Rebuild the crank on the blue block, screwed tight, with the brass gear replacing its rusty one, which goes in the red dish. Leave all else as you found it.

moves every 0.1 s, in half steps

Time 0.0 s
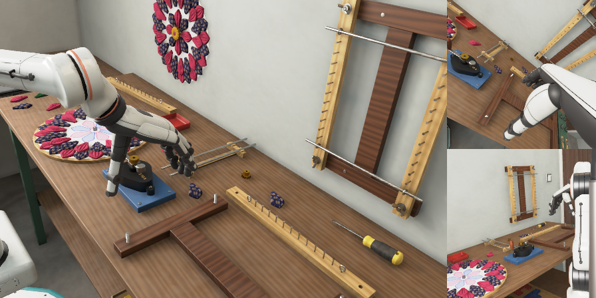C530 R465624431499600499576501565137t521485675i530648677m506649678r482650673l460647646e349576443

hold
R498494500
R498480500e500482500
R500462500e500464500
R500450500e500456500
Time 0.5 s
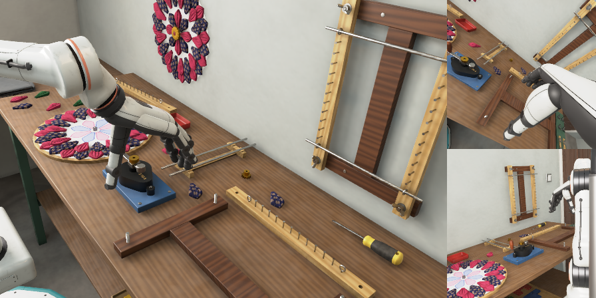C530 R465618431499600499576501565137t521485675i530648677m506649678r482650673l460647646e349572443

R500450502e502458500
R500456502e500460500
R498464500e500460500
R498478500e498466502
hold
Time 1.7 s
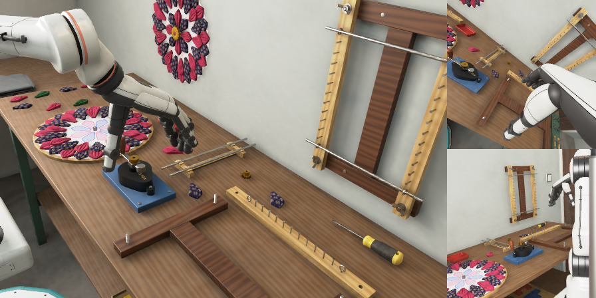C530 R465609431499600499576501565137t521485675i530648677m506649678r482647673l460646646e349561443

Ri503500500m503500500r502413457l508428497
Rr504430429l510415458
Rr502471435l506448433
Rr501496468l502486453
Rl500502479
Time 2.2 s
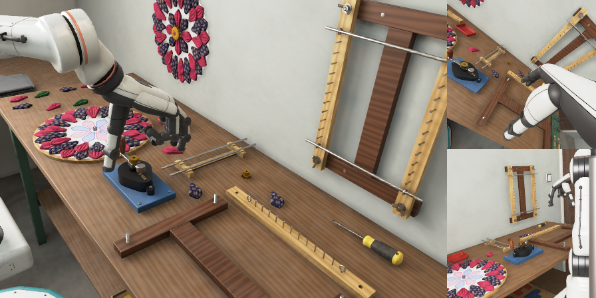C530 R465609431499600499576501565137t521484675i533648677m509649678r485557597l469554592e349561443

Rr500500497l501501494
R497502506500510500500t500505501i501492501m500494500l501501496
R494508515500526500500t500511501i501486501m500489500
R490514527500540500500t500512501i500487500m500488500l500500499
R487518534500550500500t500513500i500489500m500488500
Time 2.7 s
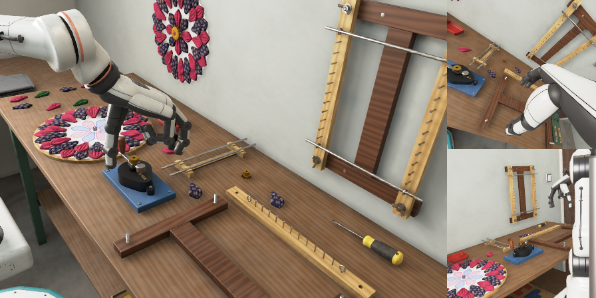C530 R464611434499600500586501550120t522495677i534634678m508638678r486557594l470556585e342561446

R486518536500554500500t500512500i500488500m500488500
R487516532498552498500t500512500i500488500m500488500
R487516530498548498500t500513500i500489500m501488500
R487516530500546500500t500511500i500488500m501488500
R487518530500548500500t500510500i500488500m500488500
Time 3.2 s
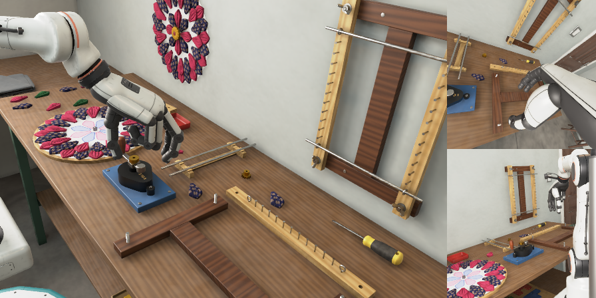C530 R461616442499600500600501505081t522515677i534615678m509618678r486557594l469556585e327562448

R489518531498550500500t500510500i500488500m500488500
R489516531498548500500t500510500i500488500m500488500
R489516531500546502500t500509500i500489500m500488500
R490516529500546502500t500509500i500495500m500494500
R489518531500550502500t500510500i500497500m500495500
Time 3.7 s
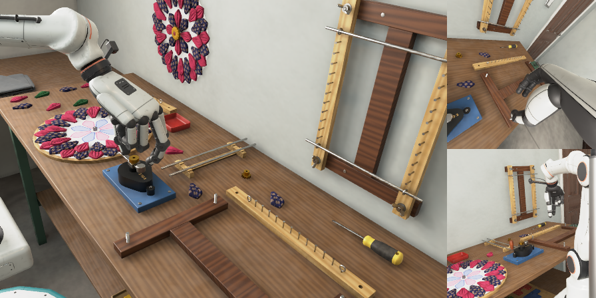C530 R458621450499600501592501460048t522530677i534597678m509600678r486557594l469556585e324563443

R489520533500552502500t500502499i500497499m500497499r500500499l501500499
R489520533500552502500t501513497i499491498m500490497r500501497l501500497
R489518531500550502500t500499500i499500500m500499500r501500500l501500500
R489518531499548504500t500511498i499497499m500497499r500500499l500500499
R489520531499548504500t499497501i501504501m500503501r500500502l500500501
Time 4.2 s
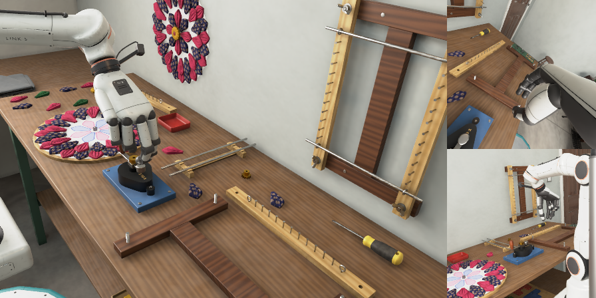C530 R455625459501600501562500422033t522539675i533593677m509594677r486557593l470556584e334561443

R489520533499550504500t500505500i500498500m500497500r500500499l500500499
R489520533501552504500t500495502i501504501m500502502r500500501l501500501
R489520531501550504500t500496501m500502501
R489520531501548504500
R489520531501550504500
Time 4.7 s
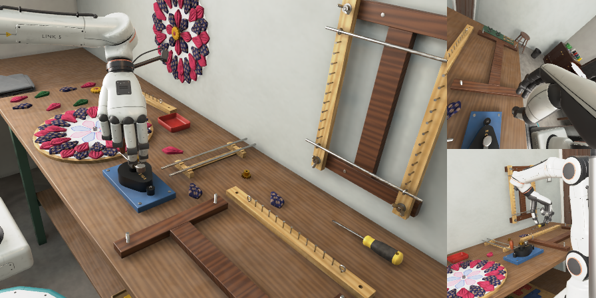C530 R453630467501600500520500402038t521537677i534596678m509596678r486557593l470556585e349561450

R487522532501552504500
R487522532501552504500
R487520532501550504500
R489518531501548504500
R490518529501548504500
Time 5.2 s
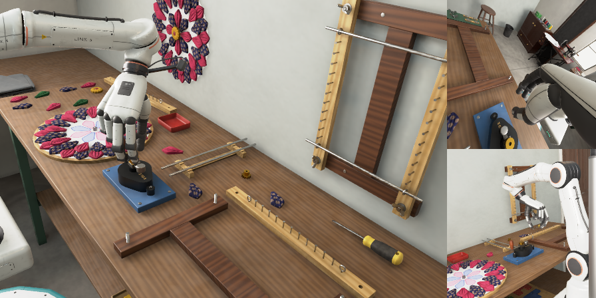C530 R450635476501600500473500404038t521537677i534596678m509596678r486557593l470556585e363564458

R489520531504552503500
R487520532504554503500
R487518532502552502500
R489518531502548502500
R490518529504548503500
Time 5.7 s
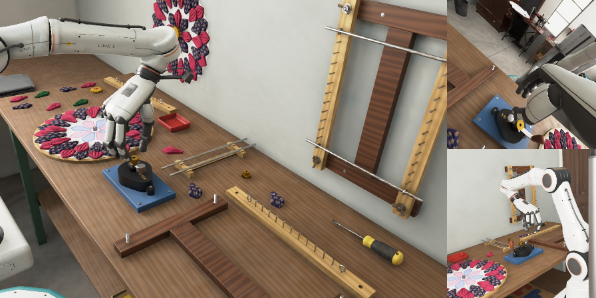C530 R447640484502600499432500427038t521537677i534596678m509596678r486557594l470556585e374569464

R488518528504550503500
R487518532504554503500
R487518532504552503500
R490516529504548501500
R490514529504548501500
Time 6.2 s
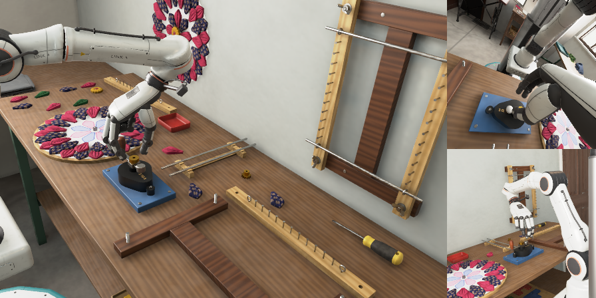C530 R444645493501600499406501467038t521537677i534596678m509596678r486557594l470556585e380572465

R487516532504554501500
R487518534502558500500
R490514529504548501500
R491510521504534499500
R494504511504520499500
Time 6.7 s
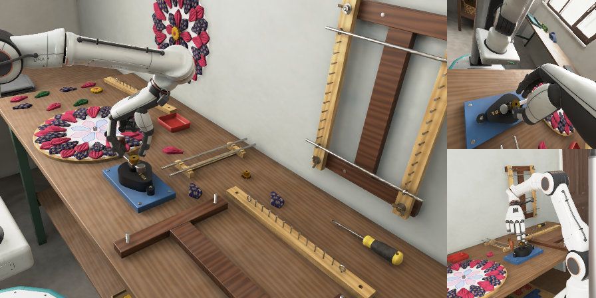C530 R441650501501600498401501511038t521537677i534596678m509596678r486557594l470556585e380572463

R497500504504508499500
hold
R498498500504502501500
hold
hold
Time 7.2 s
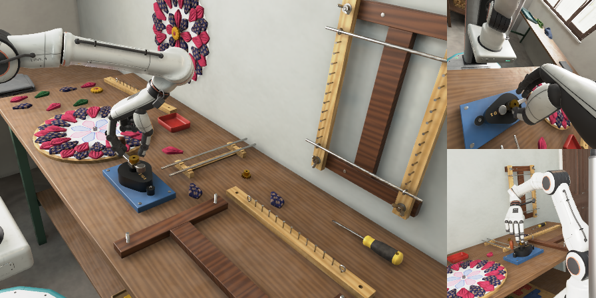C530 R441650501501600500401501516038t521537677i534596678m509596678r486557594l470556585e380571462

hold
hold
hold
R498496498
hold
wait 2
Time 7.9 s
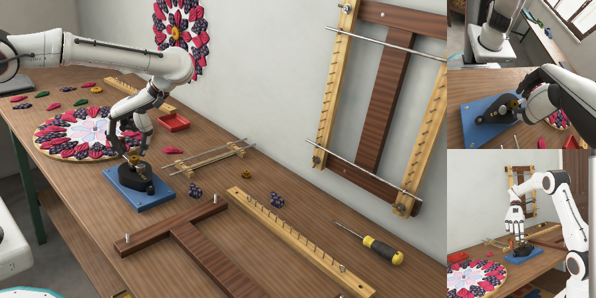C530 R441650501501600500401501515038t521537677i534596678m509596678r486557594l470556585e380571462

R500508498
R503518494
R503522492
R503518494
R501510496
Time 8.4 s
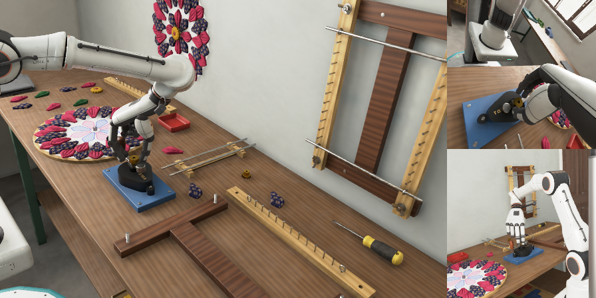C530 R442655500501600500401501515038t521537677i534596678m509596678r486557594l470556585e381572462

hold
R498498498
hold
Rt500503500i500498500m500497500
Rt500506500i500495500m500495500
Rm500495500
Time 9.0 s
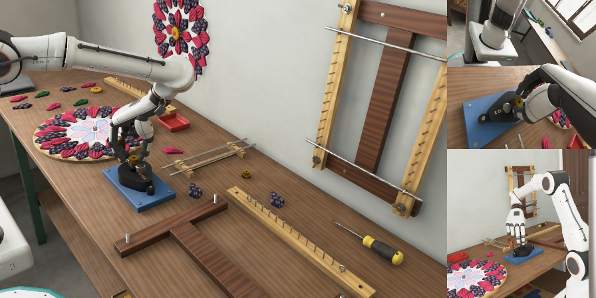C530 R442655500501600500401501515033t521540677i534594678m509593678r486557594l470556585e381572462

Rt500501500i500495500m500495500
Rt500499500i500495500m500495500
Ri500495500m500495500
Ri500495500m500495500
Ri500495500m500495500
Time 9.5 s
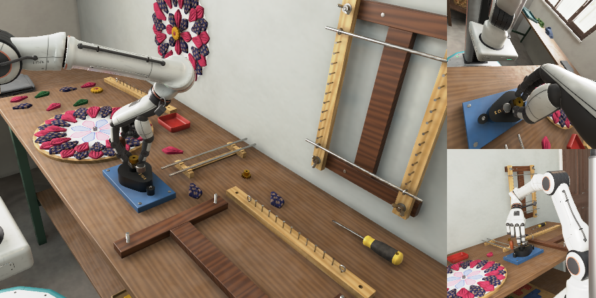C530 R442655500501600500401501515025t521539677i534585678m509585678r486557594l470556585e381572462

Ri500495500m500499500
Ri500495500m500500499
Rt500503500i500499500m500497499
Rt502521495i498492497m499489496r500500498l500500498
Rt503535489i497485494m499483493r500500496l500500496
Rt503535487i497484493m499482491r500500496l501500496
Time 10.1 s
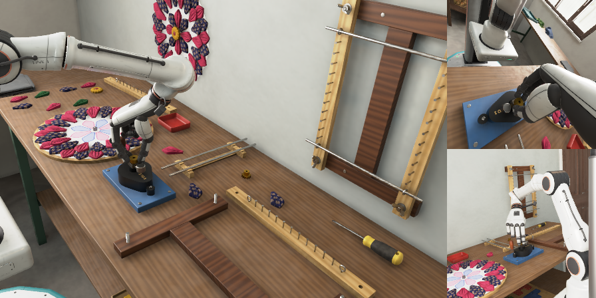C530 R442655500501600500401501515019t522542677i534581678m509584678r486557591l470556582e381572462

Rt503535487i496483493m499481491r500500496l501501496
Rt503539485i496481492m498479490r500500496l501501496
Rt503543482i495478491m498477489r500501496
Rt504548479i495476490m498475487r500501496l500501497
Rr500501496l500501497
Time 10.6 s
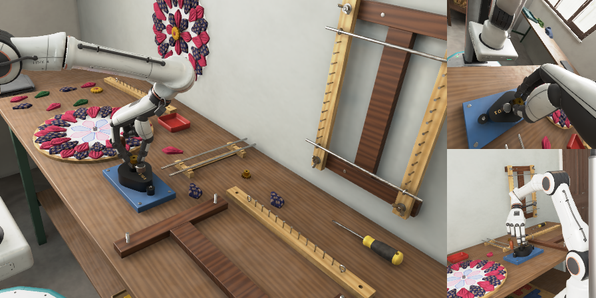C530 R442655500501600500401500516018t523543676i534581678m510583678r486557585l470557577e381572462

Rr499501496l500501497
R498498500500494500500t503547479l500501497
R498498498500464498500r499502498l500501498
R498500498500434498500
R498500498498422500500
